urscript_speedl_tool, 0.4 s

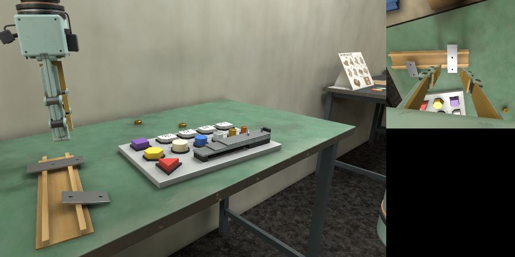R -310 190 610, 2 100 0, -31 1 95, 66. Base. Camera 1153, 0 31 95, 100 0 0

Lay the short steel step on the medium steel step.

speedl(in_tool([0.054, 0.004, 0.091, 0.00, 0.00, -0.32]), a=5)
rq_move(160)
set_base([0.000, 0.000, 0.000])
